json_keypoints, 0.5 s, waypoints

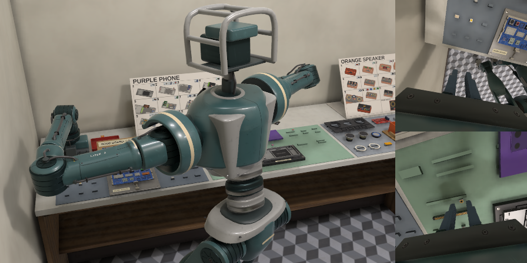R 265 -324 36, 1 1 -100, -50 -87 -1, 25. L 398 332 156, -1 0 -100, -50 -87 0, 18. Base. Camera -716 888 953, 61 -63 -48, -71 -70 1
{"right": {"points": [264.6, -324.7, 155.9, 276.5, -304.5, 36.1, 254.3, -343.3, 35.7]}, "left": {"points": [399.5, 331.9, 276.2, 388.8, 315.3, 156.3, 407.8, 348.5, 156.1]}, "base": [0.0, 0.0, 0.000]}

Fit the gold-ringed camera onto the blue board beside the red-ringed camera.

{"right": {"points": [262.1, -325.0, 128.1, 271.4, -308.1, 8.3, 255.1, -341.0, 8.0]}, "base": [0.2, 0.0, 0.000]}
